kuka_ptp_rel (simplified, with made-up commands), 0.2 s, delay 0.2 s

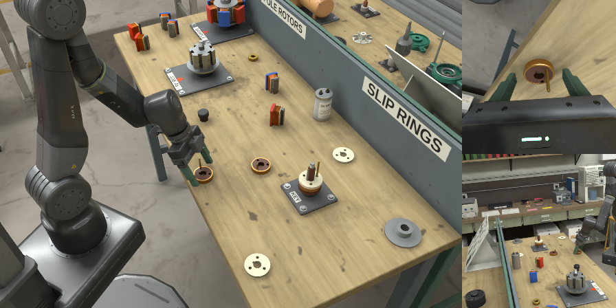R joints 17 24 127 -47 28 108, 347 -217 24, 4 -37 -93, 99 12 -1, 83. Torso joints 455. Camera -311 -716 903, 60 37 -71, 48 -88 -4

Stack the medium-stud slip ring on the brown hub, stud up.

PTP_REL {A1 0.03, A2 0.15, A3 0.02, A4 -0.27, A5 -0.12, A6 0.27}
